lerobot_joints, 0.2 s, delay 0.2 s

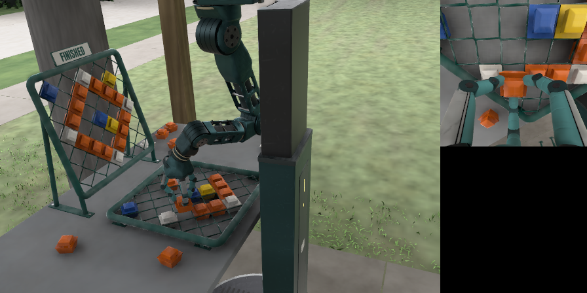R joints -66 -31 137 -32 -82 -128, 197 121 89, 0 0 -100, -98 -21 0, 37, tips 0 -26 152, 24 14 152, -23 13 151. Torso joints 736. Base. Camera -402 1082 803, 38 -82 -43, -92 -39 -7
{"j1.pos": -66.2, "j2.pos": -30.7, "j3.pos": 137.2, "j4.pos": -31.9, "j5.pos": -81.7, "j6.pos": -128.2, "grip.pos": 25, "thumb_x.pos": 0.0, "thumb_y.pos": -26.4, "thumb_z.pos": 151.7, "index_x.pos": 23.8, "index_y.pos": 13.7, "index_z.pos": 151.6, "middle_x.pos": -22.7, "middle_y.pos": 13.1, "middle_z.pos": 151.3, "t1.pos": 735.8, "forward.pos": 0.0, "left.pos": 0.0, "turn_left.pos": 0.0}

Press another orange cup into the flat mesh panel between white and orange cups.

{"j1.pos": -65.4, "j2.pos": -31.2, "j3.pos": 131.7, "j4.pos": -32.0, "j5.pos": -76.0, "j6.pos": -126.0, "grip.pos": 15, "thumb_x.pos": 0.0, "thumb_y.pos": -6.6, "thumb_z.pos": 142.8, "index_x.pos": -0.2, "index_y.pos": -2.3, "index_z.pos": 137.6, "middle_x.pos": 0.4, "middle_y.pos": -0.8, "middle_z.pos": 138.4, "t1.pos": 735.8, "forward.pos": 0.0, "left.pos": 0.0, "turn_left.pos": 0.0}
